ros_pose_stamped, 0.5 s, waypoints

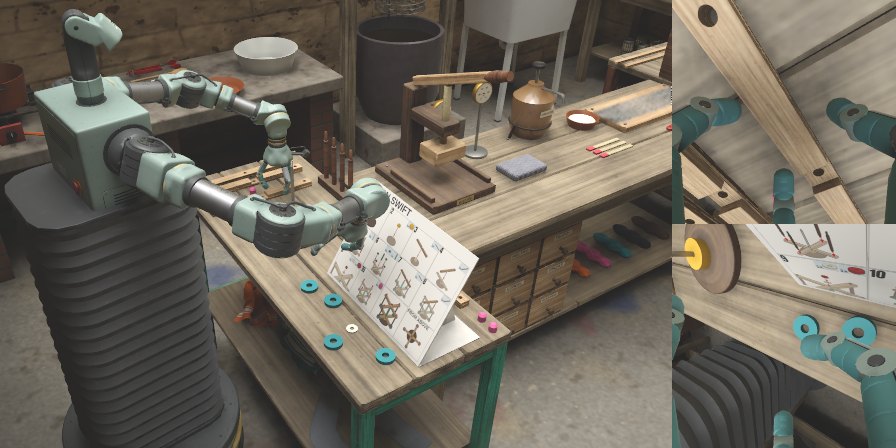R 441 -391 937, 5 56 -83, -50 -70 -51, 102, tips 0 -85 146, 20 12 147, -60 34 147. L 615 135 793, -1 0 -100, -12 -99 1, 72, tips 0 44 147, 38 -22 146, -38 -22 146. Base. Camera -444 -1514 1959, 51 65 -56, 78 -62 -1
right_pose: {position: {x: 0.4410, y: -0.3908, z: 0.9370}, orientation: {x: -0.922, y: 0.254, z: 0.053, w: 0.289}}
right_gripper: {position: 0.1020}
right_thumb: {thumb_x: 0.0000, thumb_y: -0.0852, thumb_z: 0.1458}
right_index: {index_x: 0.0199, index_y: 0.0116, index_z: 0.1466}
right_middle: {middle_x: -0.0599, middle_y: 0.0341, middle_z: 0.1470}
left_pose: {position: {x: 0.6153, y: 0.1353, z: 0.7931}, orientation: {x: 0.998, y: -0.059, z: -0.003, w: 0.003}}
left_gripper: {position: 0.0717}
left_thumb: {thumb_x: 0.0000, thumb_y: 0.0439, thumb_z: 0.1465}
left_index: {index_x: 0.0379, index_y: -0.0220, index_z: 0.1461}
left_middle: {middle_x: -0.0379, middle_y: -0.0220, middle_z: 0.1461}
base: {forward: 0.0000, left: 0.0000, turn_left: 0.000}

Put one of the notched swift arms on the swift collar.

right_pose: {position: {x: 0.4407, y: -0.3907, z: 0.9373}, orientation: {x: -0.922, y: 0.254, z: 0.053, w: 0.289}}
right_gripper: {position: 0.1019}
right_thumb: {thumb_x: 0.0000, thumb_y: -0.0849, thumb_z: 0.1461}
right_index: {index_x: 0.0199, index_y: 0.0120, index_z: 0.1468}
right_middle: {middle_x: -0.0599, middle_y: 0.0342, middle_z: 0.1469}
left_pose: {position: {x: 0.6155, y: 0.1358, z: 0.7778}, orientation: {x: 0.998, y: -0.059, z: -0.002, w: 0.002}}
left_gripper: {position: 0.0721}
left_thumb: {thumb_x: 0.0000, thumb_y: 0.0441, thumb_z: 0.1466}
left_index: {index_x: 0.0382, index_y: -0.0223, index_z: 0.1461}
left_middle: {middle_x: -0.0382, middle_y: -0.0223, middle_z: 0.1462}
